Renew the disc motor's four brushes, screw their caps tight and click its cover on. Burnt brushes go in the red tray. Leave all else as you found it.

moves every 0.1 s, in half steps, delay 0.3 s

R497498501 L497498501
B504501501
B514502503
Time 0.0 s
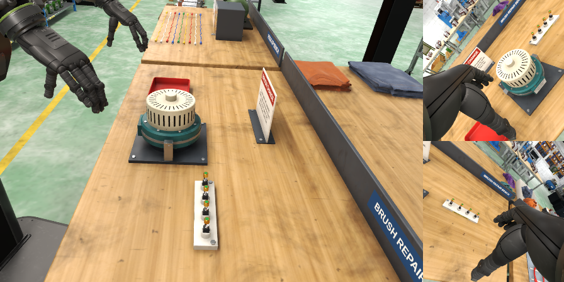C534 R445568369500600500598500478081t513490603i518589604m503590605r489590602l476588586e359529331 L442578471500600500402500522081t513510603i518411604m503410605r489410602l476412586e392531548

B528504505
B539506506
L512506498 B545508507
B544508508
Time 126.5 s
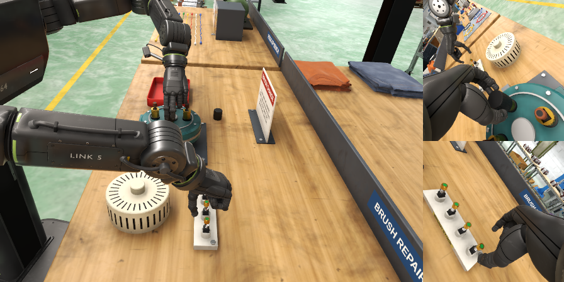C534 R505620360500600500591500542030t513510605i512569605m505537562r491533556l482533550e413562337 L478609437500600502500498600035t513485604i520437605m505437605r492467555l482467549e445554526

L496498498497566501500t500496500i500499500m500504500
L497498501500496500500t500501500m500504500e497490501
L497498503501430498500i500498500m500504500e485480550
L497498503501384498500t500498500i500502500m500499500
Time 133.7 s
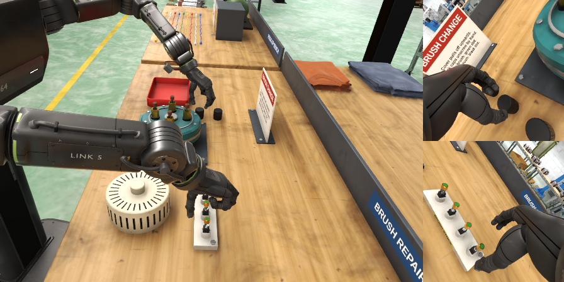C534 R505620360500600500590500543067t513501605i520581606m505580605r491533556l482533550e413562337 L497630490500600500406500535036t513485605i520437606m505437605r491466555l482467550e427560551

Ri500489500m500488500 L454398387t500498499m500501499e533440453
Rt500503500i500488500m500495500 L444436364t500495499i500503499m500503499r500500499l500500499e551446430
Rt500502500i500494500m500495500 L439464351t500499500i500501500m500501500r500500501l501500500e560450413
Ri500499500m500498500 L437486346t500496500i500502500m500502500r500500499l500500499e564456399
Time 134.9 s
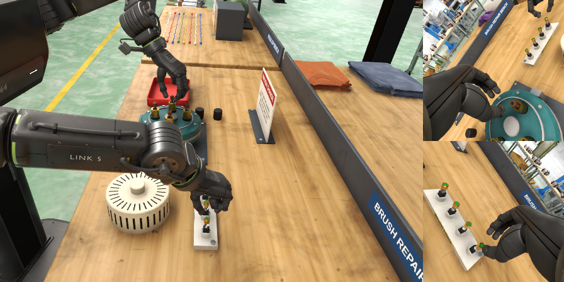C534 R505620360500600500590500543018t513524604i520555605m505556605r491534555l482533550e413562337 L478600438500600501406500535020t513477604i520445605m505444605r491466556l482467550e442539521

hold
hold
R494512498 L497512503
R491526496 L494526504
R491538496 L493540506
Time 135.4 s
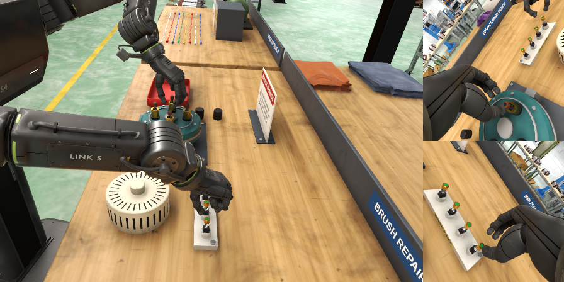C534 R505620360500600500590500543020t513523604i520556605m505556605r491534556l482533550e413562337 L477602437500600500406500535021t513477604i520445605m505444605r491466556l482467550e444540519

R494542500 L496542505
R496538500 L497538503
R497530501t500502500i500498500m500498500 L497530501t500498500i500503500m500502500
Rt500504500i500495500m500496500 L497518501t500495500i500505500m500504500
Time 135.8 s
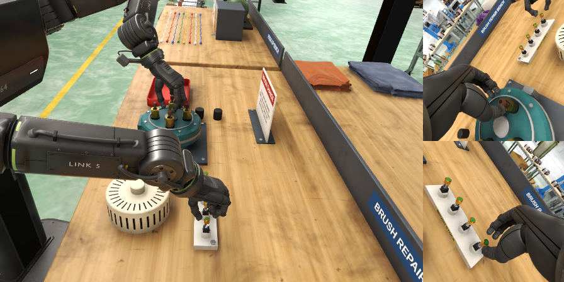C534 R504623360500600500590500543020t513523604i520556605m505556605r491534556l482533550e412564336 L477606437500600500406500535021t513477604i520445605m505444605r491466556l482467550e445542519

R497506501m500496500 Li500505500m500504500
Rt500503500i500495500m500496500 Lt500496500i500505500m500505500
Rt500503500i500496500m500496500 Lt500496500m500505500
Rt500503500m500496500
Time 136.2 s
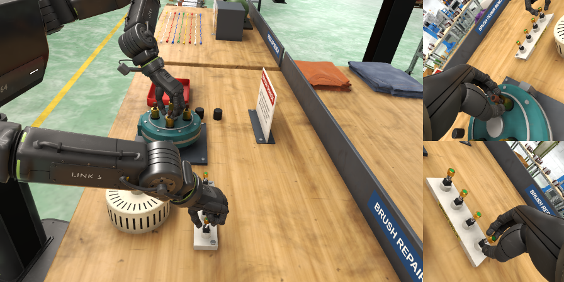C534 R504629359500600500590500543014t513526604i520553605m505553605r491534556l482533550e413567336 L477612438500600500406500535015t513474604i520448605m505447605r491466556l482467550e446545519

Rt500501500i500499500m501500500 Lt500498499i500503499m500501499r500500499l500500499
Rt500503499i500497499m500498499r500500499l500500499 Lt500497499m500501499r500500498l500500498
Rr500500497l500500498 Lt500496499i499503499m500502499r500500497
Rt500503499 Ll501500498
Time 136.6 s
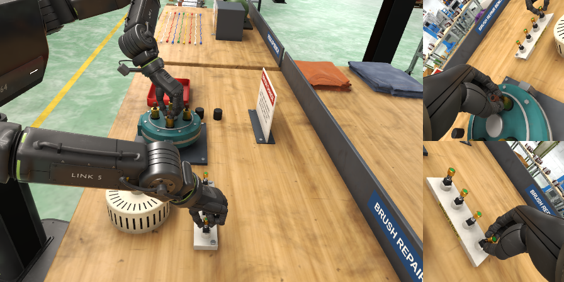C534 R504629359500600500590500543007t513529604i520548605m505549605r491534556l482533550e413567336 L477612438500600500406500535007t513471604i520452606m505451605r491466556l482467550e446546519

Rl501500498 Lt500498500r500500498l501499498
R497490501r500501498l501500498 L497490501r500499498
R497476501 L497476501i500502500e496484500
R497458501l500501499 L497460501t500497499l500500499e493476501
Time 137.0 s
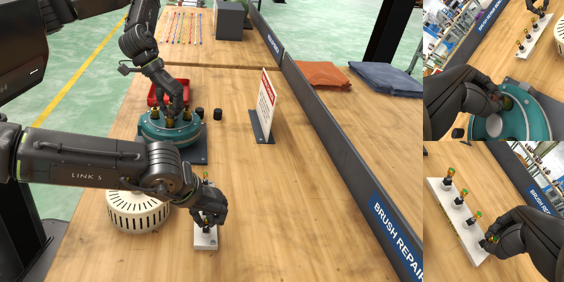C534 R504629359500600500590500543004t513530604i520546605m505548605r491534553l482533549e413567336 L477612438500600500406500535004t513469604i520454605m506452605r491466553l482467548e446546519

R497444503r500500499 L497450501e490472502
R497424503 L498440506e486470507
R496402505 L499428513t500497499
R493382517 L498430536
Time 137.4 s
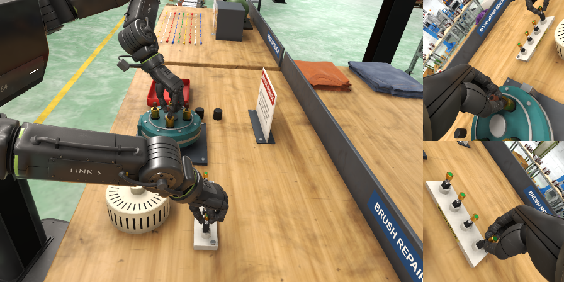C534 R504625359500600500590500543004t513531604i520546605m505548605r492535551l482534547e412566336 L477608438500600500406500535004t513469604i520454605m505452605r492465551l482466546e445544519

R485376537 L497446568
R474388567501502498500e490438502 L497470601
R466412596e490434509 L498486623499500497500
R458442617 L498496634
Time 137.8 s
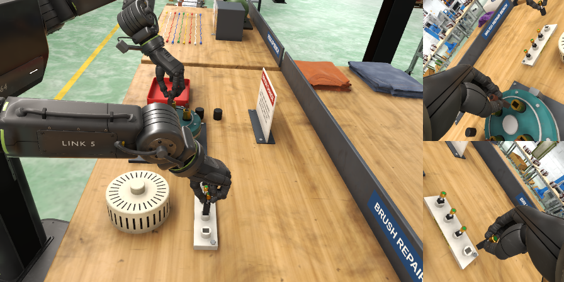C534 R504610360500600500590500543004t513531604i520546605m505548605r492534551l482534546e411559335 L477597440500600500406500535004t513469604i520454605m506452605r492465551l482466546e442538522

R453470628501500498500 L497498637e422546615
R451488633 L496500639e414552607
R451496633503500499500 L497500637501500498500e407554598
R451498633503500499500 L497500637e402560589
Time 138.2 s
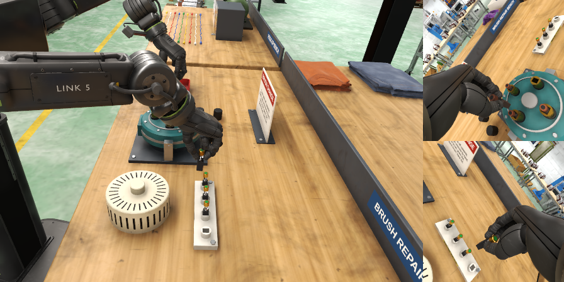C534 R500597373501600500591499542004t513531604i520546605m505548605r492534551l482534546e409548336 L477594457501600499406501535004t513469604i520454605m506452605r492465551l482466546e433541539

R451498633503500499500 L497502637
R450498635503500497500 L498510636501500498500
R450498635 L496526633499500497500
R449500633e532468568 L497548620
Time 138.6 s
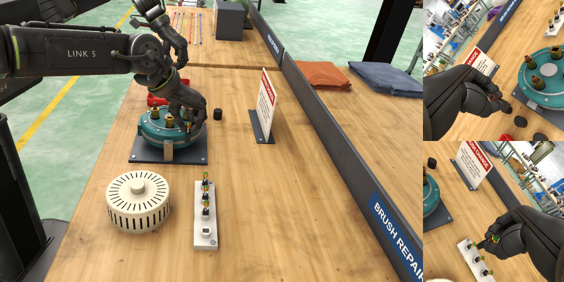C534 R491595398502600500591498542004t513531604i520546605m505548605r492534551l482534546e410541340 L476594483502600499406503535004t513469604i520454605m506452605r492465551l482466546e417551556

R450500631503502499500e533468577 L497576601
R454506620 L497598575501500498500
R463518599502502496500 L496614546
R473530569 L496608524502500496500
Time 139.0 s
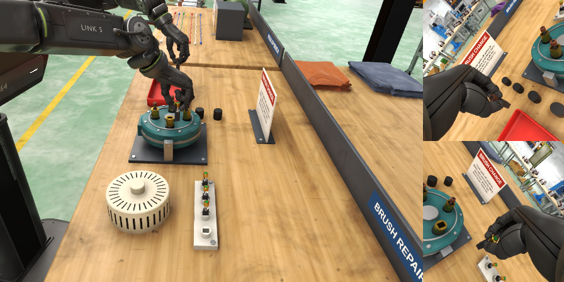C534 R483595421503600501591496542004t513531604i520546605m505548605r492534551l482534546e415536350 L476600505504600498407504535003t513469604i520454605m506452605r492465551l482466546e401564566

R482542538 L496588509
R489540515 L496558500
L496530498
R496510498
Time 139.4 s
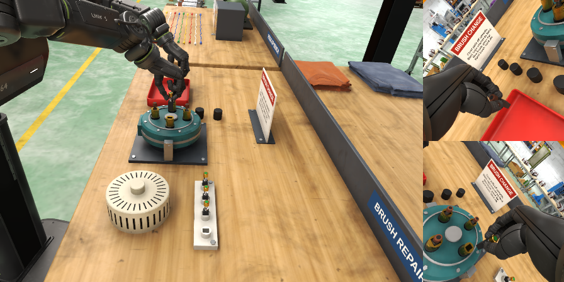C534 R477597436505600501591495541004t513531604i520546605m505548605r492534551l482534546e420533361 L476616513504600498407505536003t513469604i520454605m506452605r492465551l482466546e393570568

hold
hold
hold
hold
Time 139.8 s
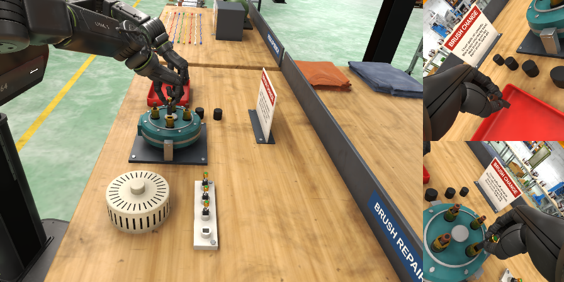C534 R477603438505600502591495541004t513531604i520546605m505548605r492534551l482534546e422535363 L476623513505600498407505536003t513469604i520454605m506452605r492465551l482466546e393570568

hold
R497500497 L499496497
R498500495 L498496495
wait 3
L498498499
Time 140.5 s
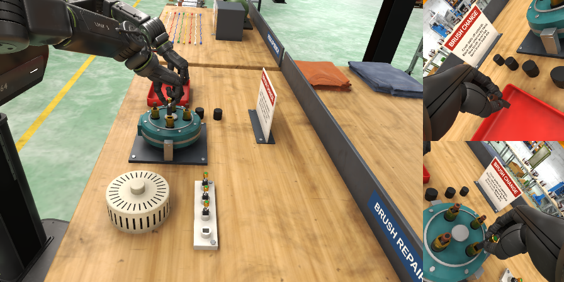C534 R476603438505600502591495541004t513531604i520546605m505548605r492534551l482534546e422535362 L476623513505600498407505536003t513469604i520454605m506452605r492465551l482466546e393570568

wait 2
R498502499500494500500 L498502499
R497504501498492499500 L496506498
R497506501498492499500t499501500 L496510498
R497506501 L497512497
R496506498 L499512497
